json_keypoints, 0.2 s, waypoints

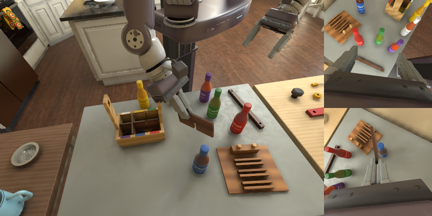R 354 -433 272, 55 17 -82, 21 -98 -6, 5. L 322 -44 300, -6 -64 -77, -100 9 0, 94. Base. Camera 546 -637 614, -55 36 -75, 61 79 -7
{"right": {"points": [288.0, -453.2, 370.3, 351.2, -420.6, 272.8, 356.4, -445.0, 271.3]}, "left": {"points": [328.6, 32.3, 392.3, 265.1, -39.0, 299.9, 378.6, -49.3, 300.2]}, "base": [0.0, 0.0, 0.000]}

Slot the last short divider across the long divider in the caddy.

{"right": {"points": [242.8, -460.0, 363.3, 309.4, -442.0, 264.6, 310.2, -461.9, 263.5]}, "left": {"points": [328.3, 32.8, 392.4, 264.9, -38.6, 299.9, 378.5, -48.9, 300.3]}, "base": [0.1, 0.0, 0.000]}
